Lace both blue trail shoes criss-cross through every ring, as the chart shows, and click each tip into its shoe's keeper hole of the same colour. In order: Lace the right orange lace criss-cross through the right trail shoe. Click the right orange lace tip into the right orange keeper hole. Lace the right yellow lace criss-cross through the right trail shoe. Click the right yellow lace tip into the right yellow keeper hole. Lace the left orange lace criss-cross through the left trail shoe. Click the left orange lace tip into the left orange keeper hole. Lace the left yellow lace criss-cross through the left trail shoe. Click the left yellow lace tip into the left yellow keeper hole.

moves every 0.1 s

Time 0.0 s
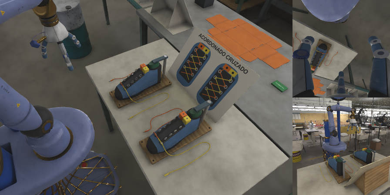C552 R421633411500600500449500586142t500418647i571541647m429541647e402564332

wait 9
R502500500500501500500
R510502502500504500500t500506500i495497500m505497500
R522504504500509500500t500512500i490494500m510494500
R535506506500515500500t500511500i490494500m510494500
R545508507500519500500t500509499i491495499m509495499
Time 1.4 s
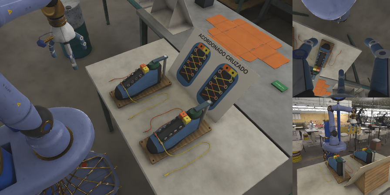C552 R429635412500600500460500592126t500429647i561535647m439535647e404564335

R551510509500521500500t500506500i491495500m509495500
R553510509500522499500t500505500i490495500m510495500
R554510509500523499500t500506500i490494500m510494500
R554509509500523499500t500507500i490494500m510494500
R554510509500523499500t500508500i490494500m510494500
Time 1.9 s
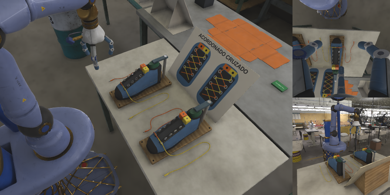C552 R456640417499600499499501600097t500439647i547527647m453527647e414564349

R554510509501523499500t500508500i490494498m510494498
R553510509501523499500t500508500i490494494m510494494
R554509509500523499500t500508500i490494490m510494490
R552509510500522498500t500508500i489494488m511494488
R548509509501520498500t500511495i490494492m510494492
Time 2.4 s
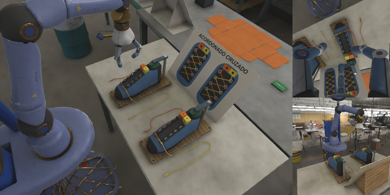C552 R484645422499600499539501592062t500452647i530517637m470517637e429569364

R538507507501516499500t500512491i490495496m510495496
R526505505500511499500t500512488i491495498m508495498
R513502503500506499500t500512490i490494499m510494499
Rt500509495i495497500m505497500
Rt500507498i496497500m504498500
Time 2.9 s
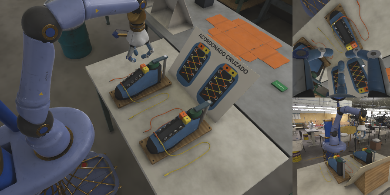C552 R496647424500600500554501584029t500471633i517510633m483510633e437573370

R500500500t500505500i497498500m504498500
Rt500505500m503498500
Rt500506500
Rt500506500 B499497500
Rt500505500 B497491500
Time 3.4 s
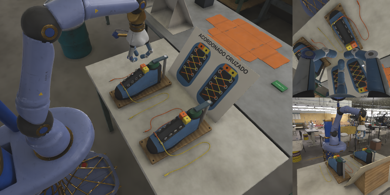C552 R496647424500600500554500584018t500480633i514508633m486508633e437573369

Rt500500499i499500499m501500499 B495482500
Rt500502499i496498498m504498498 B492473500
Rt500503500i499500500m500500501 B490464501
Rt500502499i499499499m501499499 B488458501
Rt500504499i496498498m504498498 B487453500
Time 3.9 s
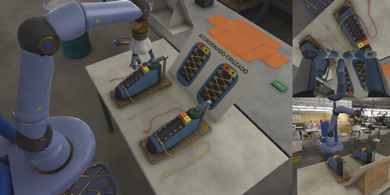C552 R500647409500600500554500584013t500484632i512507632m488507632e440573354

Rt500500501i502501501m499501500 B485450500
Rt500500501 B485449501
B486450501
B486451500
B487455500
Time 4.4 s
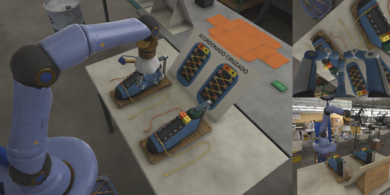C552 R506647383500600500554500584014t500485632i513508632m487508632e447573328

B489462500
B492470500
B494479500
B496488500
hold
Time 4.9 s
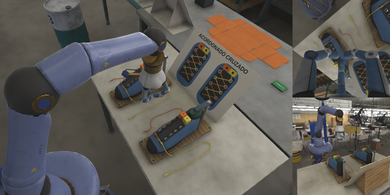C552 R510647368500600500554500584014t500485632i513508632m487508632e451573314

hold
hold
hold
R500500500
R500505500e500505500
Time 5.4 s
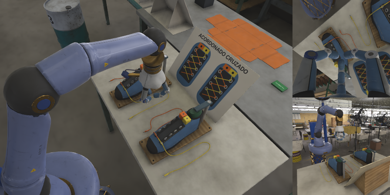C552 R510647369500600500554500584014t500485632i514508632m487508632e451573314

R500513500e500514500
R500521500e500521500
R500524500e500523500
R500522500e500522500
R500515499e500518499
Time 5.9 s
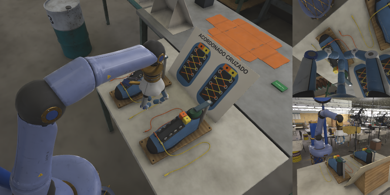C552 R510658369500600500554500584014t500485632i514508632m487508632e451583314

hold
R500501500
hold
hold
hold
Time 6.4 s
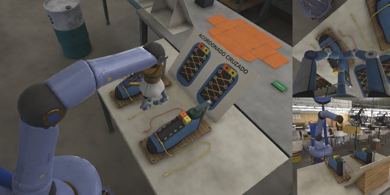C552 R510659369500600500554500584014t500485632i514508632m487508632e451585314

R500510499
R500522499
R500535498
R501543498
R501548498
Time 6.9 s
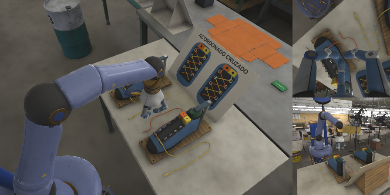C552 R510675368500600500554500584014t500485632i514508632m487508632e453586316

R501549498
R500548498
R500545498
R500536498
R500525498
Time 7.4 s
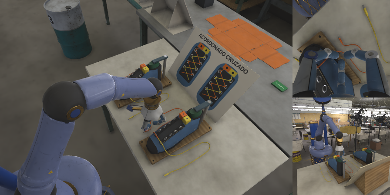C552 R510697367500600500554501584014t500485632i514508632m487508632e458592321

R500512499
R500504500
hold
hold
R499507500
R497516500
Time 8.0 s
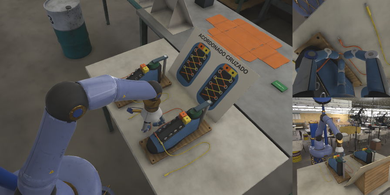C552 R510700367500600500554500584014t500485632i514508632m487508632e459593322

R496522501500499500500
R496522501
R496520501
R496517501
R498510501
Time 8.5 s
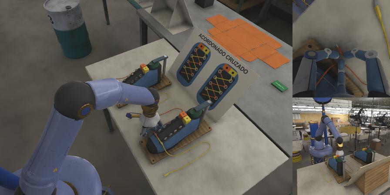C552 R508711368500600500554500584014t500485632i514508632m487508632e462596325

hold
hold
hold
R500500500
R500502500
R500504500
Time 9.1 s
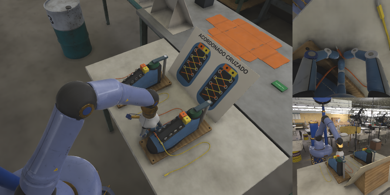C552 R508713368500600500554500584014t500485632i514508632m487508632e463597326

R499504500
R499504499
R500504499
R500500500
R500499500m499500501
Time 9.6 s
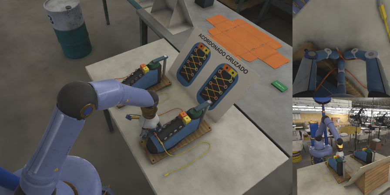C552 R508713368500600500554500584014t500485632i513508632m487508632e463597326

hold
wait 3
R501500499
R501501499t500503500i498499500m502498500
Rt500505500i496498500m504497500
hold
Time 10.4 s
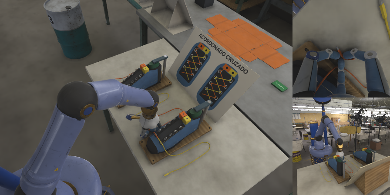C552 R508713368500600500554500584009t500488632i511507632m489506632e463597326

Rt500504500i496498500m504498500
Rt500504500i496498500m504498500
Rt500499500i501500500m504498500
Rt500499500i501500500m505498500
Rm505497500
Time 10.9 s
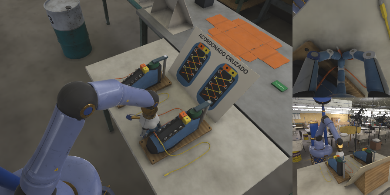C552 R508713367500600500554500584003t500490633i510506632m494503633e463597326

Rm505498500
Rm505497500
Rt500501499i499499499m501499499
Rt500504498i496498498m504498497
Rt500506496i493496495m506497494
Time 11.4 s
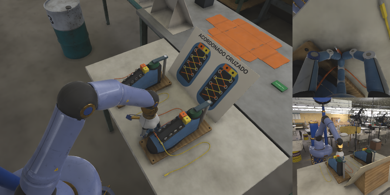C552 R508713368500600500554500584001t500490632i510506632m496502633e463597326

Ri492496495m507496494
hold
hold
R500494500t500505497i494496496m506496495
R500488500t500504498m506497496
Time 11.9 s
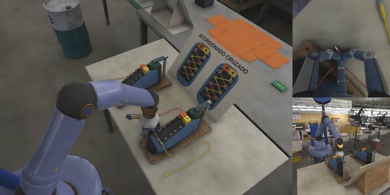C552 R508712368500600500554500584001t500490632i510506632m496502633e463597326

R500480500i495497497m505497496
R500478500
R499485499t500502499i496498498m503498498
Ri497498498
R500499500
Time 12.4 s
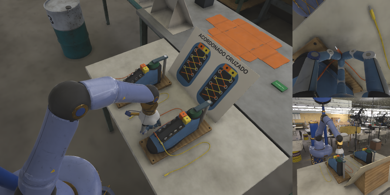C552 R508705367500600500553500585001t500490633i510506633m496502633e460594323

hold
hold
Re507500493
R500501500e514501486
Re518501482
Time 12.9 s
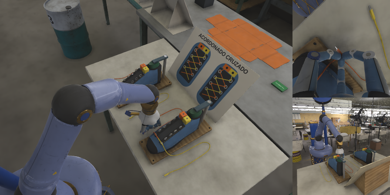C552 R508705367500600500554500584001t500490633i510506633m496502633e463594320

Re518502482
Re518503482
Re518505482
R500499500501498500500e517505481
R501492498502492499500e508499481
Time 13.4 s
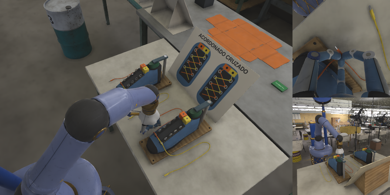C552 R508705367500600501552499586001t500490633i510506633m496502633e472596311

R501483497504484497500e497491481
R501474495506475494500
R502468493507469492500
R503466491506466490500
R504467490506465489500
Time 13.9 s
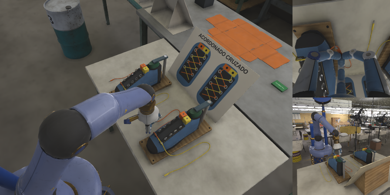C552 R509690364511598514503486599001t500490633i510506633m496502633e465588299

R505470488506465487500m504498497
R506473485506466485500t500503498i496498497
R506476484506468482500
R506477482506469480500
R507478482504470479500i496497497e472491473
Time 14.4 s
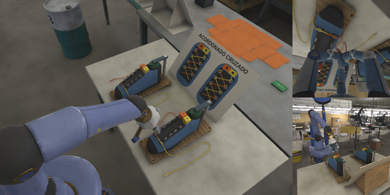C552 R513676357527590535443486581001t500490632i510506633m496502633e450579285

R508479481503470478500
R508480481502471477500
R508480481502473476500
R508484484501476476500
R507490487501480478500
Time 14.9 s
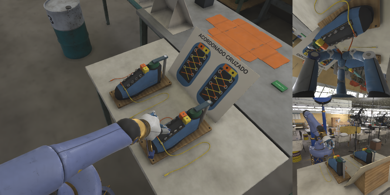C552 R517666349541574553412517545001t500490632i510506633m496502633e443580265

R505504494500485483500
R503518499500491489500
R501528504500496495500
R501532506
R500531506
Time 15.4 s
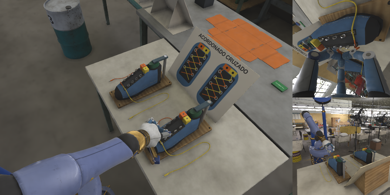C552 R519678350544568559410529534001t500490632i510506633m496502633e449582265

R500526505
R500515502
hold
R500501499
R500500500
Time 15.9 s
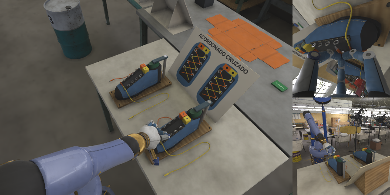C552 R519683350544568558411529534001t500490632i510506633m496502633e454582270

hold
hold
hold
hold
hold
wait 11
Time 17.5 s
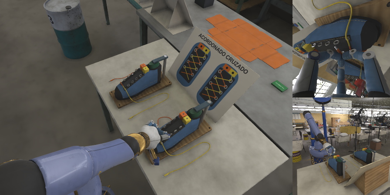C552 R519683350544568558411529534001t500490632i510506632m496502633e454582271

R500502501500498500500
R500503502501497501500
R501504501501497501500
R501504501501498501500
R500504502
